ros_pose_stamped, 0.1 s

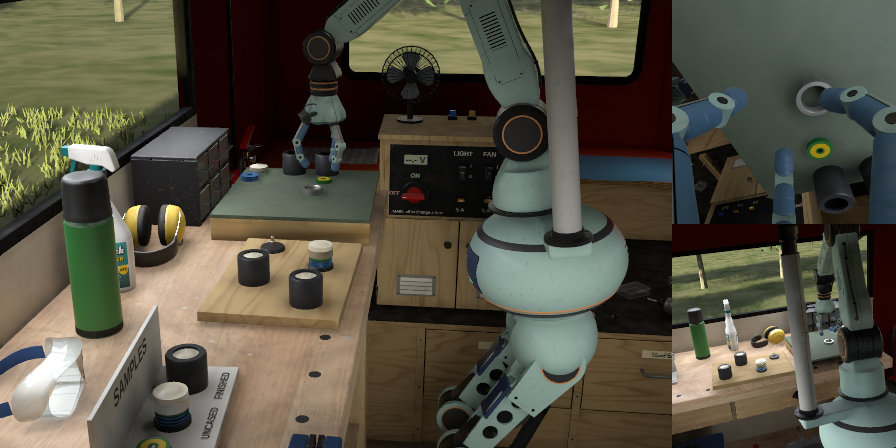R 395 -54 144, -1 0 -100, 65 -76 -1, 65, tips 0 -41 147, 35 20 147, -35 20 146. Base. Camera 184 1693 609, 10 -94 -33, -99 -11 0
pose: {position: {x: 0.3954, y: -0.0538, z: 0.1438}, orientation: {x: -0.939, y: -0.345, z: 0.002, w: 0.003}}
gripper: {position: 0.0653}
thumb: {thumb_x: 0.0000, thumb_y: -0.0411, thumb_z: 0.1465}
index: {index_x: 0.0347, index_y: 0.0204, index_z: 0.1470}
middle: {middle_x: -0.0352, middle_y: 0.0203, middle_z: 0.1464}
base: {forward: 0.0000, left: 0.0000, turn_left: 0.000}

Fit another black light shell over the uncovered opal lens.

pose: {position: {x: 0.4002, y: -0.1088, z: 0.1428}, orientation: {x: -0.911, y: -0.413, z: 0.003, w: -0.002}}
thumb: {thumb_x: 0.0000, thumb_y: -0.0405, thumb_z: 0.1469}
index: {index_x: 0.0350, index_y: 0.0206, index_z: 0.1471}
middle: {middle_x: -0.0352, middle_y: 0.0206, middle_z: 0.1471}
base: {forward: -0.0001, left: 0.0002, turn_left: 0.000}
